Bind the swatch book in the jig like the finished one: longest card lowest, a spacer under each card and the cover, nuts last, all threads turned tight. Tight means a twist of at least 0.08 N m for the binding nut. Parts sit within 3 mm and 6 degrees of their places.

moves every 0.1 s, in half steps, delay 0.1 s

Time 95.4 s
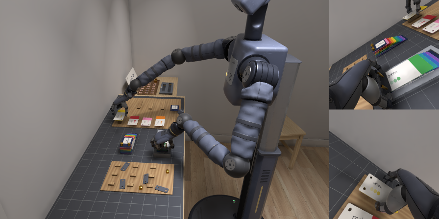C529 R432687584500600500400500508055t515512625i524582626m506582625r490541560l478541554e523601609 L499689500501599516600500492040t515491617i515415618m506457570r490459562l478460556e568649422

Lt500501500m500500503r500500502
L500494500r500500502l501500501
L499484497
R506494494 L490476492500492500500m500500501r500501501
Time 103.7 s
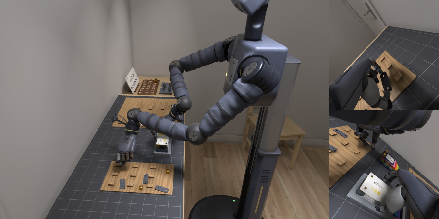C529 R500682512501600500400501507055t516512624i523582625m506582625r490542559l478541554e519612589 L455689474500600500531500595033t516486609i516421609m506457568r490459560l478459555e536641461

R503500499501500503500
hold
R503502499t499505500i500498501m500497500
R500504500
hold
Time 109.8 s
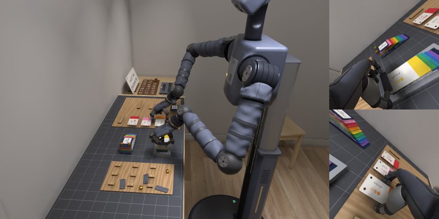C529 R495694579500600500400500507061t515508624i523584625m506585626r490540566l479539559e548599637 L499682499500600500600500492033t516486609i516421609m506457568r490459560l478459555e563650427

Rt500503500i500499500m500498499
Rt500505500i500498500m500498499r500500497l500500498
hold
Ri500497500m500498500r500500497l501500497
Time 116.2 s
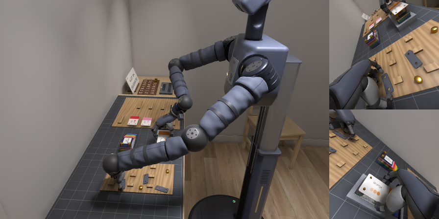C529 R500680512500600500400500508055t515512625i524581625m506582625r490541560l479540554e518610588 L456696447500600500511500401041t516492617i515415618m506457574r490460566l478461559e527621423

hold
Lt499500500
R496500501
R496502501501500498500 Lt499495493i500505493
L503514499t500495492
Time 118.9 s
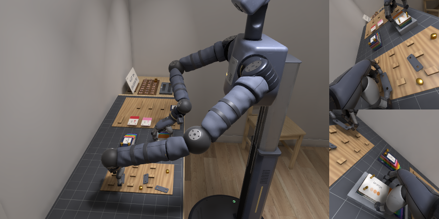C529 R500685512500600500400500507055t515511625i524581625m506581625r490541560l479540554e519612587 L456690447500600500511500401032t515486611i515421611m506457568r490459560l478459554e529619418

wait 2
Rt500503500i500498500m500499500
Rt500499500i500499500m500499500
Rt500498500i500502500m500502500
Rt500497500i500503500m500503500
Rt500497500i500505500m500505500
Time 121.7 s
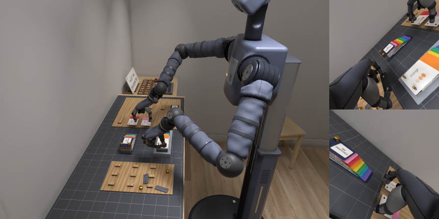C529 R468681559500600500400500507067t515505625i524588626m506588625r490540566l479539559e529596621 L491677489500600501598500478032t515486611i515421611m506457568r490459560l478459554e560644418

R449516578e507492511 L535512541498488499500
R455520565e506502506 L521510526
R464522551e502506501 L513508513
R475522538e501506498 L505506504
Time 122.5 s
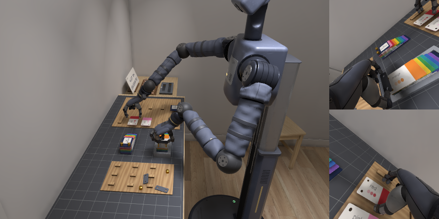C529 R453688582500600500400500507067t515505625i524588626m506588625r490540566l479539559e531596623 L499679499500600500600500494032t515486611i515421611m506457568r490459560l478459554e563651429

hold
R500510500 L500502500
R501520498 L500504500499498502500
R501524498 L500504500
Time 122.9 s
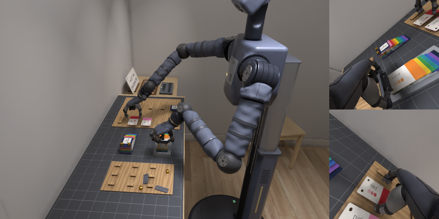C529 R453689582500600500400500507067t515505625i524588626m506588625r490540566l479539559e531596623 L499680499500600500600500494032t515486611i515421611m506457568r490459560l478459554e563651429

R500522500 L500504500500500500500
R502518501 L500506500
R501512498 L501508498
hold
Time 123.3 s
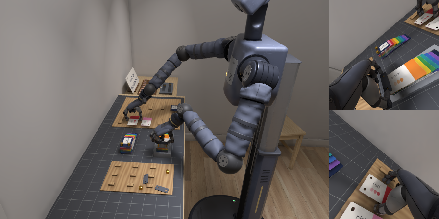C529 R453694582500600500400500507067t515505625i524588626m506588625r490540566l479539559e530600621 L499681499500600500600500494032t515486611i515421611m506457568r490459560l478459554e563651429

R500502500
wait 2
Rt500503500i500496500m500496500 L500502500
Rm500495500 L500504500
Rt500503500i500495500m500495500 L500506500
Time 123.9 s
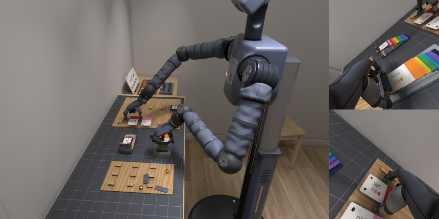C529 R453694582500600500400500507066t515506625i524587626m506587625r490540566l479539559e530600621 L499682499500600500600500494032t515486611i515421611m506457568r490459560l478459554e564651429

Rt500503500i500496500m500496500 L500508500
Rt500503500
Rt500503500i500498500
Rt500499500
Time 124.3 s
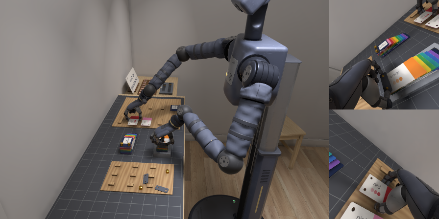C529 R453694582500600500400500507057t515509625i524581626m506582625r490540566l479539559e530600621 L499683499500600500600500494032t515486611i515421611m506457568r490459560l478459554e564651429

Rt500503500i500498500m500498500
Rt500504500r500500497l500500498
Rt500505500i500498500m500497500
Ri500497500r500500497l500500497 L500502500500502500500
R500496500m500497499r500500497 L500506500
R500490500t500505499r500501498l501501498 L500512500
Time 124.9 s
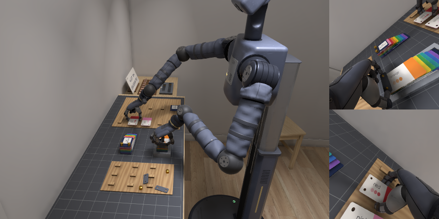C529 R453694582500600500400500507055t515510625i524580626m506580626r490540563l479539557e530600621 L499683499500600500600500493032t515486611i515421611m506457568r490459560l478459554e564651429

R500482500r500501498 L501516498
R502476501l500501499 L501514498
R501472498 L500508500
R500470500
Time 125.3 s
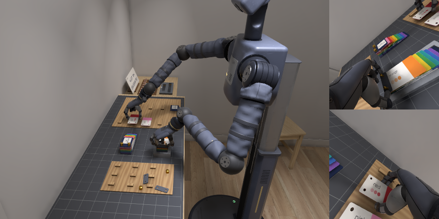C529 R453691582500600500400500507055t515510624i524580626m506580625r490541561l479540555e531598622 L499686499500600500600500493032t515486611i515421611m506457568r490459560l478459554e565651428

R500482500
R500494500
hold
hold
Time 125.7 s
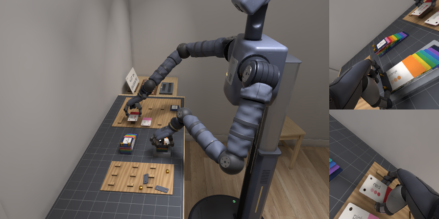C529 R453687582500600500400500507055t515510624i524580626m506580625r490541560l478541555e531596623 L499686499500600500600500493032t515486611i515421611m506457568r490459560l478459554e565651428

R506490489e499490502 Lt500498499i500501500
R515478475e501488504 Lt500499500
R525468462e502482507 Lt500501501i500499501
R533460452e502482507 Lt500502504i500498504
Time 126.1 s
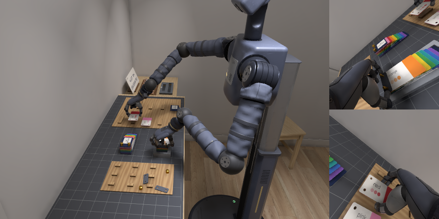C529 R455684578500600500400500507055t515510624i524580626m506580625r490541560l478541555e531595624 L499686499500600500600500493032t515486611i515421611m506457568r490459560l478459554e565651428

R542460438e494484498 L501490498t500504506i500496506
R548468425 L499480496501504498500t499502505i500496506
R553480417498500499500 L493476483503516499500t500502502m500500502r500500502l500500502
R556494413 L484478465502530501500t500502501i500498501m500500504r500501503l501502503
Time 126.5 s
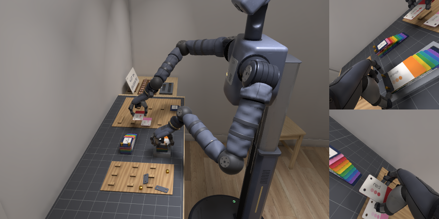C529 R465676564500600500400500507055t515510624i524580626m506580625r490541560l478541555e530592624 L499683498501600500600499490038t515490617i515416618m506457568r490459560l478459554e564651428

R557500412e476516465 L479486451500546500500m500500505r500502503
R557500412e471516454 L475494441500560500500i500499500m500500504r500501503l501501503
R556500413e472520451 L473498436500566500500l500500502
R556500415e472524444 L473498436500566500500r500500502
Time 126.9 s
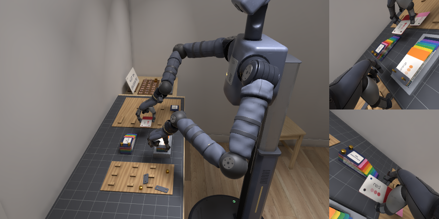C529 R478675545500600499400500508055t515510624i524580626m506580625r490541560l478541555e526595616 L494681487500600500589499454041t515491617i515415618m506457573r490460564l479461558e561641412

R556498415e472524438 L475500437503566499500m500500501l500500501
R556500415e474524434 L475500437503566499500r500500501
R553500418500500500500 L471500435500566500500
R551502424 L471504435500566500500
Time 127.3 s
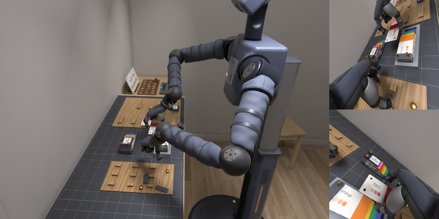C529 R490675526500600499400500507055t515510624i524580626m506580625r490541560l478541555e520601603 L489681473500600499556499417041t515491617i515415618m506457574r490460566l479461559e556624397

R542506438 L472508438503566499500
R530512453 L475512441503564499500
R519510468e496512469 L479512451502548501500
R512508483e496504480 L484514461500528500500
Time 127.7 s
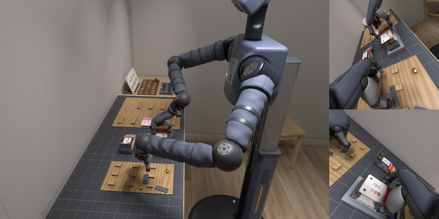C529 R499677513500600500400500508055t515510624i524580626m506580625r490541560l478541555e517607590 L483683459501600500512500401041t515491617i515415618m506457574r490460566l479461559e550619397

R506504494t501505501r500501499 L489512471500514500500
L492510478
hold
hold
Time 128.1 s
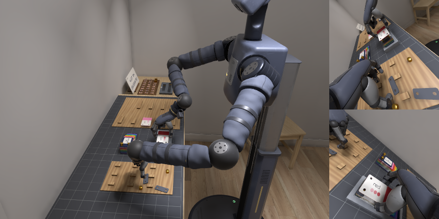C529 R500678512500600500400500508055t516510625i524580626m506580625r490542560l478541555e517607588 L480686453501600501502501400041t515491617i515415618m506457574r490460566l479461559e547619400

hold
L500500500
hold
L500506500
R499502502 L500516500497498501500
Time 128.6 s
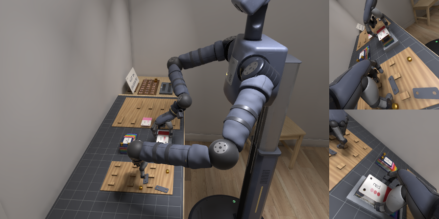C529 R500678512500600500400500508055t516510625i524580626m506580625r490542560l478541555e517607588 L480686453501600500503500400041t515491617i515415618m506457574r490460566l479461559e547619400

R499504502 L502526501
R500506500500498500500 L502530501499498502500
R500506500 L502530501
R500508500 L501528498
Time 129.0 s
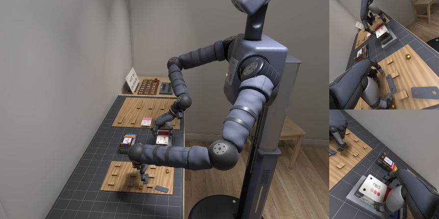C529 R500678512500600500400500507055t516510625i524580626m506580625r490542560l478541555e517608588 L480691453500600499504499400041t515491617i515415618m506457574r490460566l479461559e548621401

R500508500 L500522500
L500516500
L499508504
L499502508
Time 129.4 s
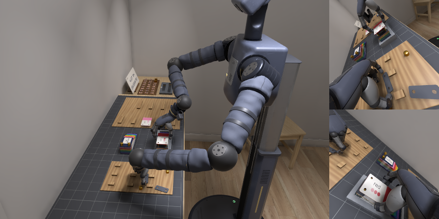C529 R499680512500600500400500507055t516510625i524580626m506580625r490542560l478541555e517608588 L480696453500600499504499400041t515491617i515415618m506457574r490460566l479461559e548624403

L498500512
L495500515
L494500517
L496500518
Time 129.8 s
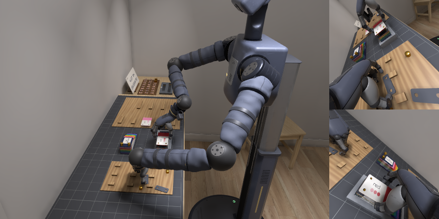C529 R500680512500600500400500507055t516510625i524580626m506580625r490542560l478541555e517609588 L480696456499600499504499400041t515491617i515415618m506457574r490460566l479461559e547624404

L497500516
L498500512
L497500508
Rt499505499
